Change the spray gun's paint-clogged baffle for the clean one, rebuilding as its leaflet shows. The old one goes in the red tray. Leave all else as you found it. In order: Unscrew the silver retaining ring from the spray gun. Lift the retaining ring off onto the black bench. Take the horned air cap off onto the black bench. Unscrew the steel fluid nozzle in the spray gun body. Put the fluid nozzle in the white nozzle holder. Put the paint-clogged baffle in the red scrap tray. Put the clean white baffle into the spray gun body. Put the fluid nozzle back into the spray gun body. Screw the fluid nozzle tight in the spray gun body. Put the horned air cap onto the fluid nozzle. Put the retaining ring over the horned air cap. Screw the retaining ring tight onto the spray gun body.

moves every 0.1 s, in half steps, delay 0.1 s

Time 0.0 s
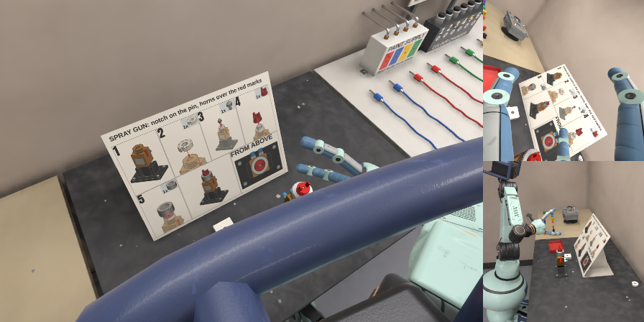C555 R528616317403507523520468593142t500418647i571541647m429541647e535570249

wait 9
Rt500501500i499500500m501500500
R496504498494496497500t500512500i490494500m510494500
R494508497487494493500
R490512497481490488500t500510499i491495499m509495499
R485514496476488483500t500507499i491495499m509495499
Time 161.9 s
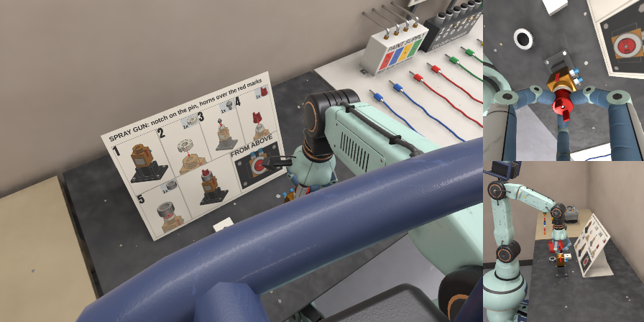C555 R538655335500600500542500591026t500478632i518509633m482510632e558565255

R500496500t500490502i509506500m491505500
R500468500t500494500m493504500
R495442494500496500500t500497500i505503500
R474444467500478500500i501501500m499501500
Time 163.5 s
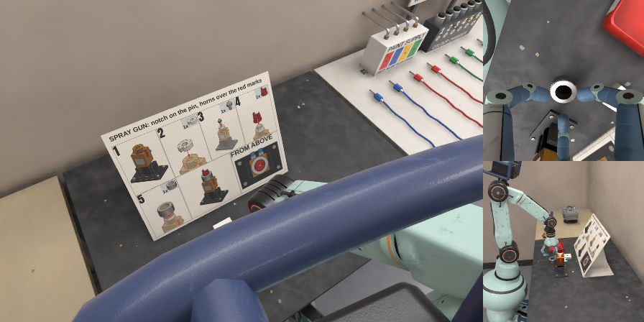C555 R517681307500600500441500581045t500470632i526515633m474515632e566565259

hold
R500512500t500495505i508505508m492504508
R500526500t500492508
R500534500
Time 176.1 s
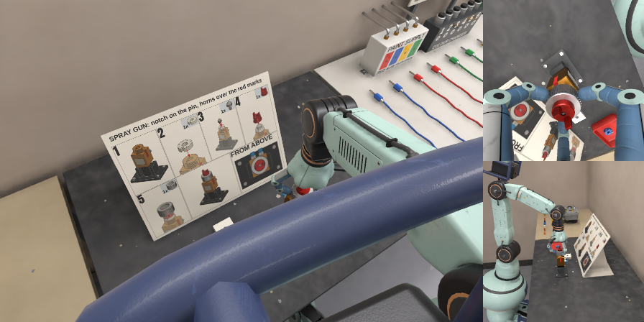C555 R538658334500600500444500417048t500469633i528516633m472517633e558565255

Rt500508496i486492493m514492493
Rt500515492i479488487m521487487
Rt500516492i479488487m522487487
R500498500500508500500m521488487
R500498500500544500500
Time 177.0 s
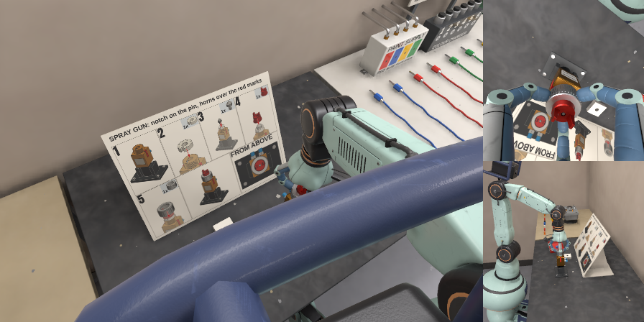C555 R537658334500600500409500457043t500471633i526514632m474515632e558565256

R500498500500606500500
R500498500500606502500
R500498500500604502500
R500498500500604500500
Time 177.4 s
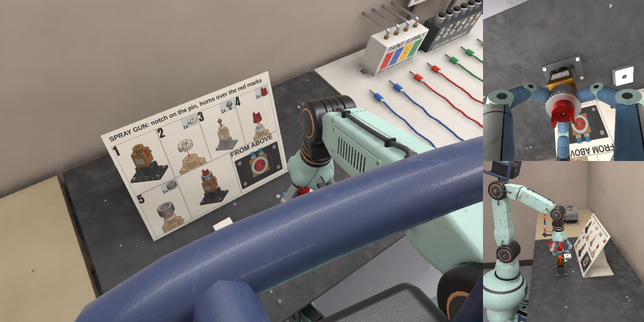C555 R537658334500600500407500536043t500471633i526514632m474515632e558565256

R500498500500604500500
R500498500500606500500
R500498500500604500500
R500498500500604500500
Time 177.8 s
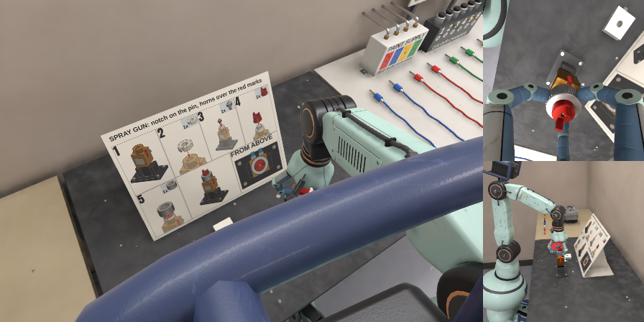C555 R537658334500600500461500592043t500471633i526514632m474515632e557565256

R500498500502606500500
R500498500502606500500
R500498500500604500500
R500500500500606500500
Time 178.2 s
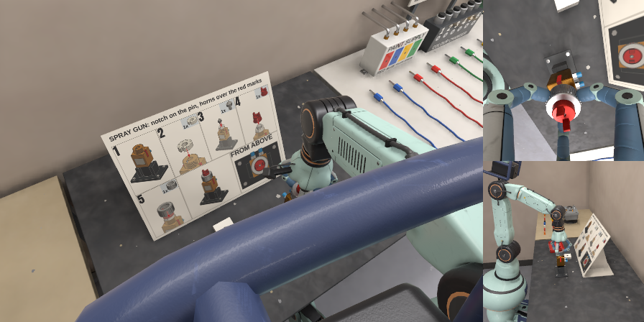C555 R537658334500600500538500592043t500471633i526514632m474515632e558565256

R500498500500606500500
R500498500500604500500
R500500500500604498500
R500498500500604498500
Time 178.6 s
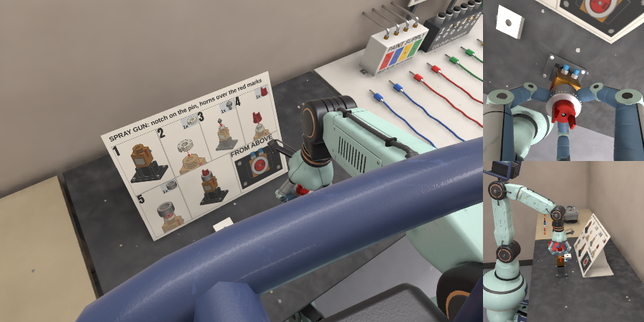C555 R537658334500600500593500536043t500471633i526514632m474515632e557565256

R500498500500606500500
R500500500500606500500
R500498500500604498500
R500498500500606498500m520488488
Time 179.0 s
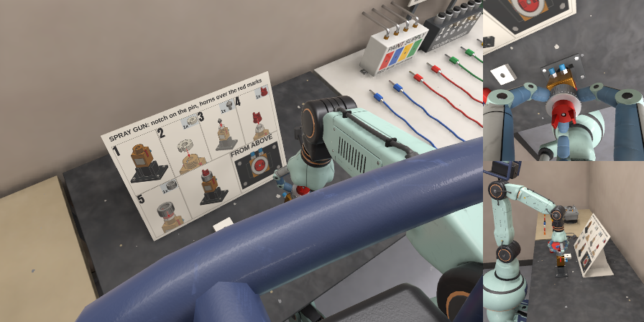C555 R537658334500600500591500458043t500471633i526514632m474515632e557565256

R500500500500598500500
R500498500500560500500
R500498500500520500500
hold
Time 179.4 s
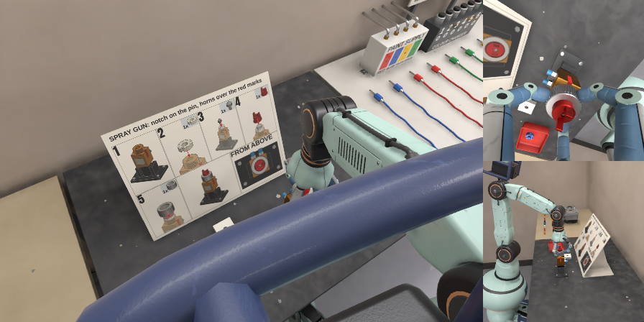C555 R537658334500600500549500413043t500471633i526514632m474515632e558565256

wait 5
Rt500508496i489494495m511493495
Rt500499500i499500500m501500500
Rt500498500i502501500m499501500
R500498500498492500500t500496501i503502502m497502502
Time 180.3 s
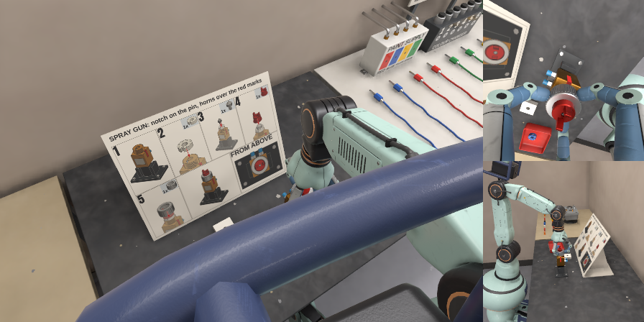C555 R537658334500600500545500411046t500469633i527515633m473515633e558565256

R500498500500454500500t500494505i507505509m492504509
R500500500500414500500t500490508i507505510m492505510
R500500500500398500500t500494506i504503505m496502505
R500500500500398500500t500498503
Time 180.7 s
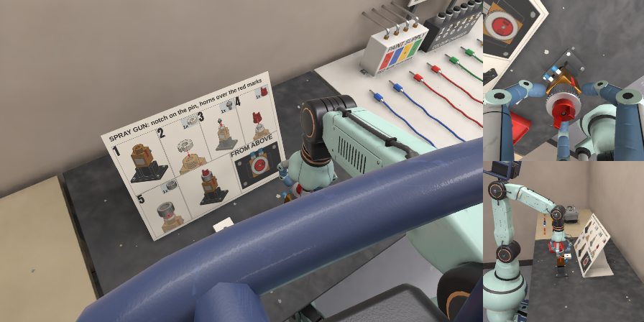C555 R537658334500600500573500431061t500462638i534519640m466519641e558565256

R500500500500396500500i499499499m502499499
R500500500500396500500
R500500500500394500500t500500499
R500500500500394500500
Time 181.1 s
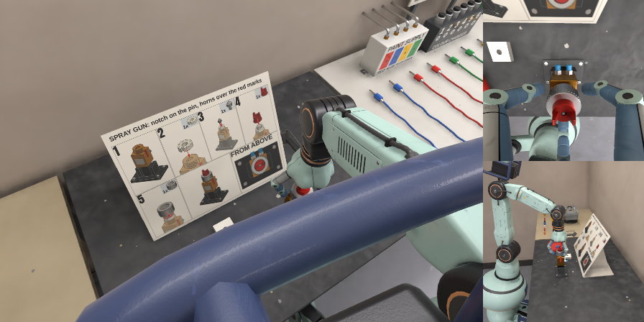C555 R537658334500600500599500514062t500461641i534519641m466519641e558565256

R500500500500396500500
R500500500498396500500
R500500500498396500500
R500500500500398500500
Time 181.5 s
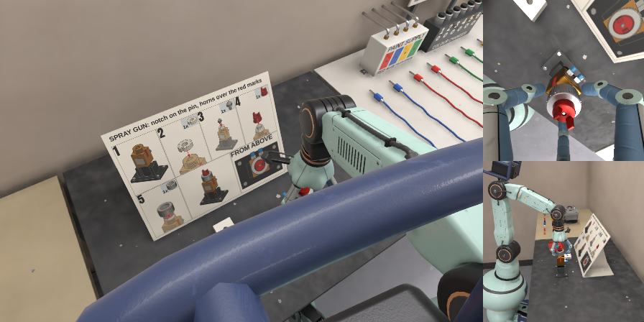C555 R537658334500600500566500575062t500461641i534519641m466519641e558565256

R500500500500394502500
R500500500500394500500
R500500500500396500500
R500500500500396500500
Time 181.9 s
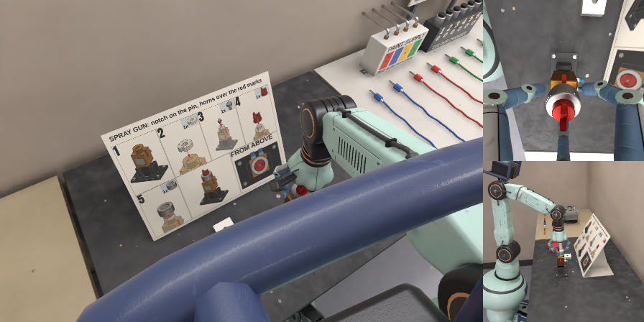C555 R537658334500600500483500599062t500461640i534519641m466519641e558565256

R500500500500396500500
R500500500500396500500
R500500500500394500500
R500500500500396500500
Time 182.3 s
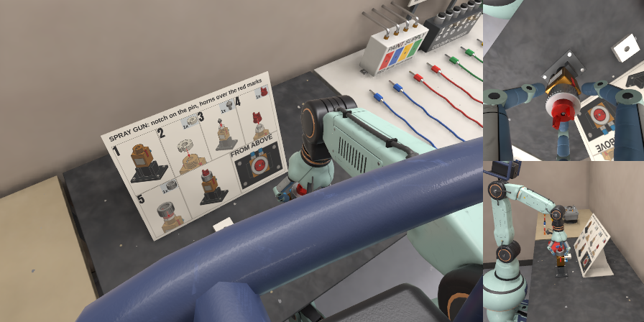C555 R537658334500600500417499556062t500461640i534519641m466519641e558565255

R500500500500396500500
R500500500500396500500
R500500500500396500500
R500500500500396500500
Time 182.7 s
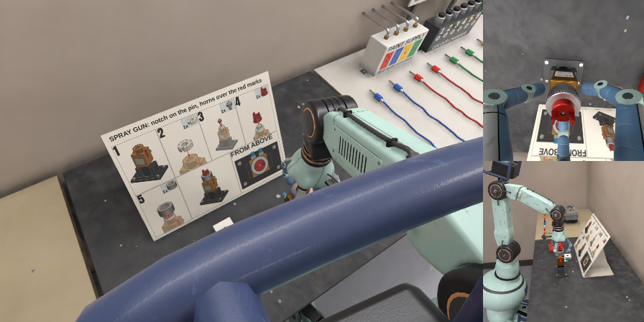C555 R537658334499600500402499480062t500461640i534519641m466519641e558565255

R500500500500394500500
R500500500500404500500
R500500500500440500500
hold
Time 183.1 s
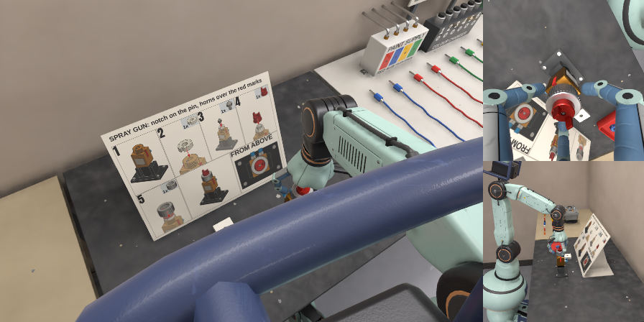C555 R537658334500600500436499423062t500461640i534519641m466519641e557565256

hold
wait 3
R500502500
hold
hold
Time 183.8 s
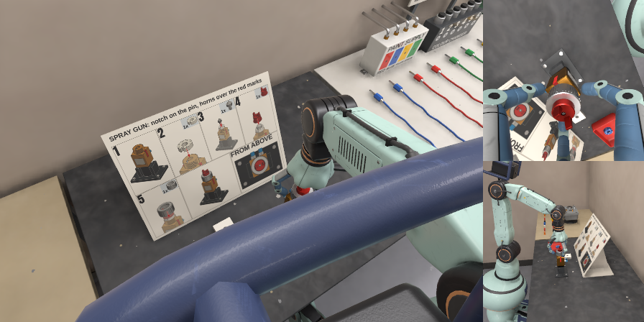C555 R537658334500600500443500418062t500461640i534519641m466519641e557565256

hold
Rt500504496i496498494m504498494
Rt500505494
Ri496498494m504498494
Rt500502498i496498496m504498496
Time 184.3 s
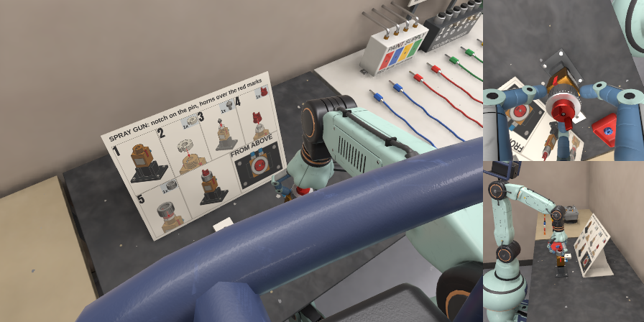C555 R537658334500600500443500418053t500465636i530517636m470517636e557565256

Rt500501499i496498498m504498497
Rt500502499i496498499m504498499
Rt500503498i501500500m499500500
Rt500503499
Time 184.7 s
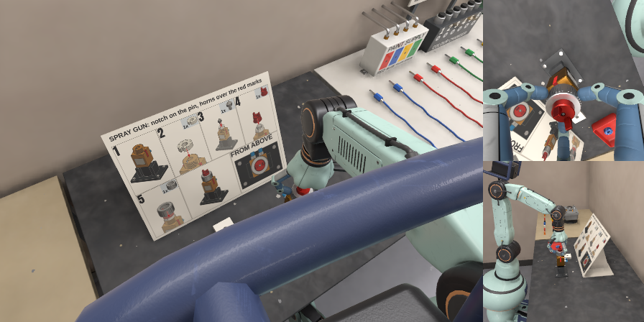C555 R537658334500600500443500418048t500467634i527516633m473516633e557565256

Rt500500501i498499499m502499499
Rt500505499i489494495m511494495
Rt500512495i481489489m519489489
Rt500517491i477487484m523487484
R502498502500524500500i478488485m522487485
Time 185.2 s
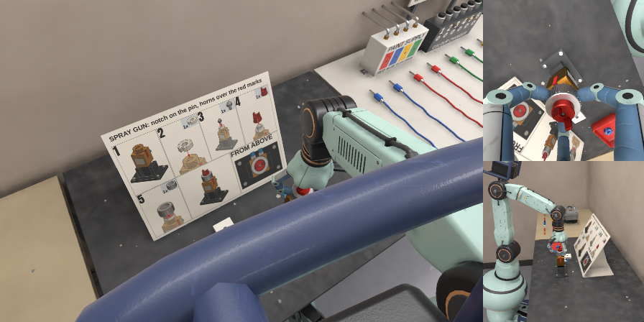C555 R537658334500600500443500418044t500469634i525514632m475515632e557565256

R502498502500566500500t500516492i479488486
R500498502500594500500
R500498500500604500500
R502498500500606498500
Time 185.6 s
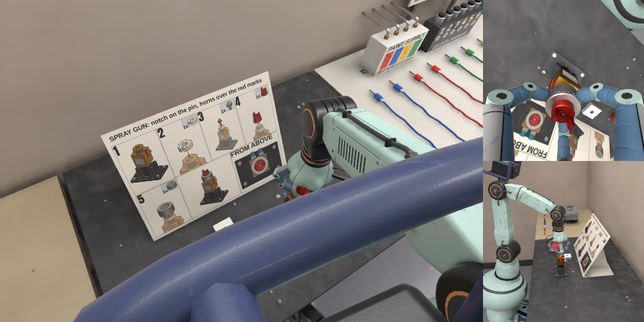C555 R537659334500600500414500448043t500470633i525514632m475515632e557565256

R502498500500606498500
R502498500500606500500
R502498500500606500500
R502498500500604500500
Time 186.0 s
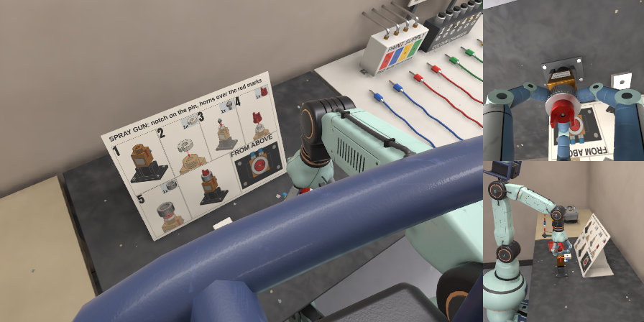C555 R537659334500600500403500526043t500470633i525514632m475515632e558565256

R502498500500606500500
R502498500500606500500m521486486
R502498500500604500500
R502498500500606500500
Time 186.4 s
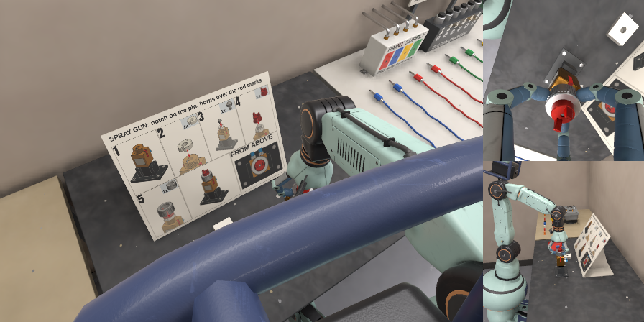C555 R537659334500600500452500587043t500470634i525514632m475515632e557565256

R502498498500606500500
R500498498500604500500
R500498498500606500500
R500498498500606500500
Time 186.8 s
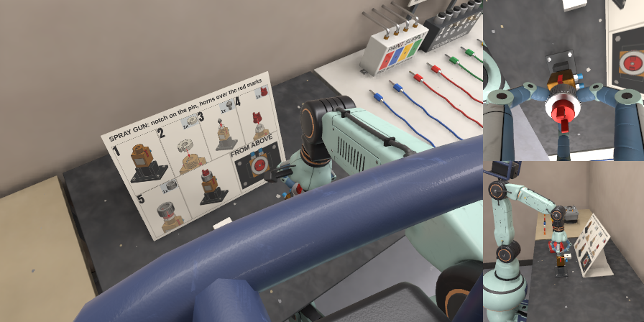C555 R537659334500600500529500596043t500470634i525514632m475515632e557565256

R500498498500606500500
R500498500500604500500
R500498500500606500500
R500498500502606500500t500517491i479488487m520486486
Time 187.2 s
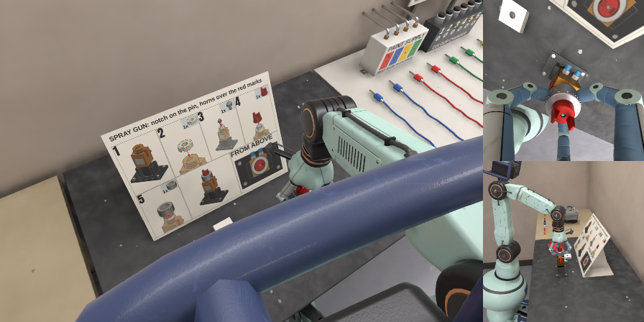C555 R538659334500600500589500546043t500470634i525514632m475515632e557565256

R500498500500604498500
R498498500500604498500
R498498500500606500500
R500498500500606500500
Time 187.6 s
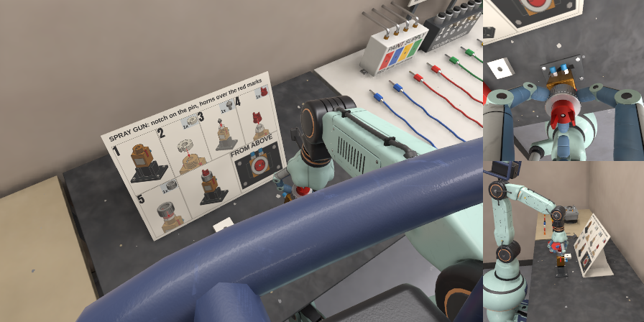C555 R538659334500600499597500477043t500470633i525514632m475515632e557565256

R500498500500604498500
R500498500500582498500
R500498500500540500500
hold
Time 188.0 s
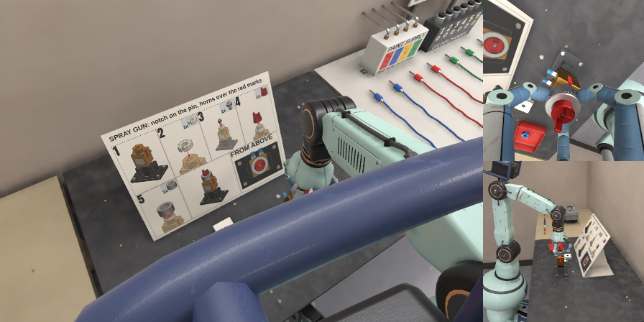C555 R538659334500600500548500413043t500470633i525514632m475514632e557565256

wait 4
R500496502
Ri480488488m520485487
hold
hold
